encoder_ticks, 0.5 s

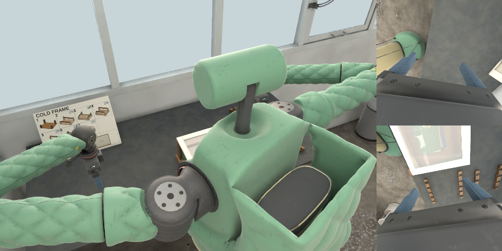R joints 80 107 -94 133 82 -78 -44, 411 -587 309, 2 0 -100, 94 -33 2, 110. L joints 103 60 -114 132 -94 76 -35, 566 245 323, 0 0 -100, 96 -28 0, 109. Torso joints 855. Base. Camera -295 489 1235, 58 -51 -63, -67 -74 -3
2961,3267,982,3563,2984,1165,1547,110,3221,2727,745,3547,980,2910,1649,109,855,0,0,2048

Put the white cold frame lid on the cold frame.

2969,3316,991,3529,3013,1152,1459,110,3222,2726,745,3546,981,2911,1648,109,855,0,0,2048
